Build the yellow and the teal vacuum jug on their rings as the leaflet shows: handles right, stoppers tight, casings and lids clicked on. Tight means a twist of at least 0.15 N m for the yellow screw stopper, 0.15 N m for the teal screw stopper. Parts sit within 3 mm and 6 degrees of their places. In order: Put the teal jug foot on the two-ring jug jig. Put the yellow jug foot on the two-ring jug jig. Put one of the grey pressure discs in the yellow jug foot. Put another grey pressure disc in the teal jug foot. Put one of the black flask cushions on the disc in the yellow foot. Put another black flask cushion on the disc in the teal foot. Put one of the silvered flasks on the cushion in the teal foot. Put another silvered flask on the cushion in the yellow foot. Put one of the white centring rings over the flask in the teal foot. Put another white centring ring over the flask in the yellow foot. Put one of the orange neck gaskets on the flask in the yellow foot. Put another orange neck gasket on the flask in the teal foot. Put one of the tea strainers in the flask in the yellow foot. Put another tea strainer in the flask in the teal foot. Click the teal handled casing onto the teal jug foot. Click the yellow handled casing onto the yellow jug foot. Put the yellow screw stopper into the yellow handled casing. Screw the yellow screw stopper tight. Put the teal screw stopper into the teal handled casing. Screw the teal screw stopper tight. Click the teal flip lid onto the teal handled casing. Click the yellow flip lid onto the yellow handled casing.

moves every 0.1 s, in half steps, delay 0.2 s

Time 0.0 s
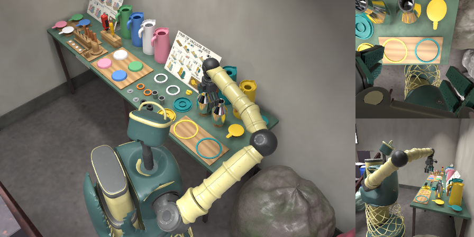C549 R539833582500600500544500410112e590789474

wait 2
R500500502502500500500
R502502508504500499500
R505502511506502499500
R506502517510502500500
R507502521512502499500
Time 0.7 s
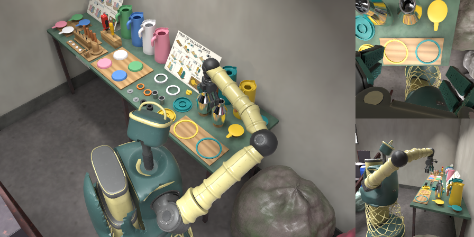C549 R539833583500600502544502410112e590789473

R509502525514502499500e501496494
R511502530518502498500e500494490
R512498534522502497500e504498489
R512498538524502497500e506500490
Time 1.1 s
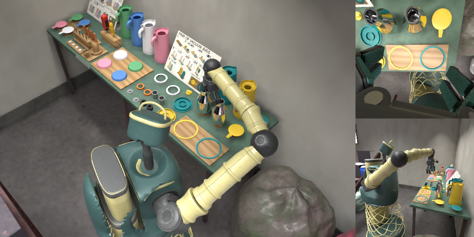C549 R541834588501599512542511410112e590790473

R515496542526500496500e506500490
R516494546528500496500e506502489
R517490548532500497500e507502486
R517484550534498497500e509500484
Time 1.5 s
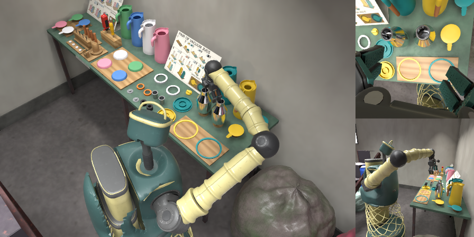C549 R544833597503595530542526413112e591789471

R517480550536496494500e507500484
R515476550536496494500e507502484
R513470550538494496500e508502482
R513464548540490495500e510500479
